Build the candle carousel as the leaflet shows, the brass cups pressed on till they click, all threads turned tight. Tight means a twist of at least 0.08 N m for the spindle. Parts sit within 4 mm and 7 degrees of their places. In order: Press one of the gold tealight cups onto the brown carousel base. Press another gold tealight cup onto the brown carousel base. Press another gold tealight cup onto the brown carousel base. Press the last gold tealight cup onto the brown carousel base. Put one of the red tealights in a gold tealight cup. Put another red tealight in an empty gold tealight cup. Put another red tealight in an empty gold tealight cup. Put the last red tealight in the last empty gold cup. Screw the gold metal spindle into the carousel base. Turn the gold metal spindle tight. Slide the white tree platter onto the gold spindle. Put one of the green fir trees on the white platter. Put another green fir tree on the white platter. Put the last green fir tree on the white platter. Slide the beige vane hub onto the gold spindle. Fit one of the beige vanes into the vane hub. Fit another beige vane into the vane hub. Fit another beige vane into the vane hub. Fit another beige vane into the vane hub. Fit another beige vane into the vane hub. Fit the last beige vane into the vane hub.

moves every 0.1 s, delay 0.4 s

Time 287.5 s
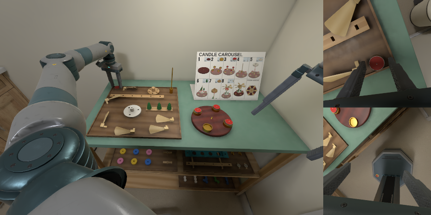C543 R572567299475596508560522423128e645536239 L419636449500600500405500530055e405558364 E540543

L500499498500500500460
L500498498500500500460
L500498499500500500490
L501496499500500500490
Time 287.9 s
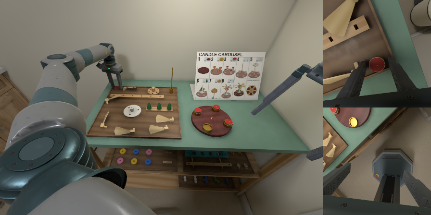C543 R572567299475596508560522424128e645536239 L419637449500600500405500530055e405559364 E540543

L502488498500500500490
L506479495e498490499
L519471485
L534468476
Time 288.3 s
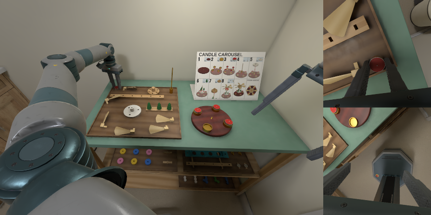C543 R572567299475596508560522423128e645536239 L418637449500600500405500530036e405559364 E540543

L545469468
L549470465
L552473463
L553477462
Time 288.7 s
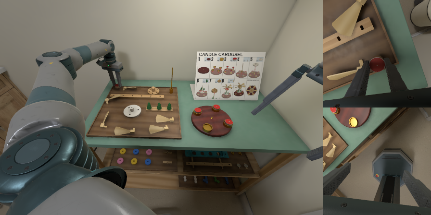C543 R572567299475596508560522423128e645536239 L422631446500600500405500530036e403556363 E540543

L555481461
L555485461
L556488461
L557491461e514495508
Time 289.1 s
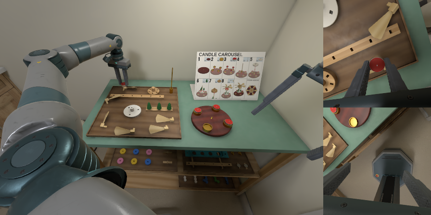C543 R572567299475596508560522423128e645536239 L436622437499600501405499530036e397553360 E540543

L557494460
L557496460
L557498460
L557498461
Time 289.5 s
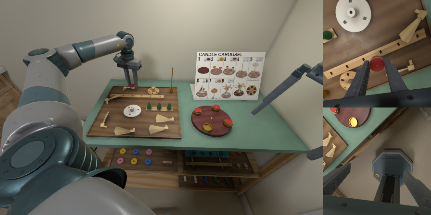C543 R572567299475596508560522423128e645536239 L456617423499600501405499530036e398553360 E540543

L557499461
L556499460e533497516
L556499460e535496516
L556498460e538495516
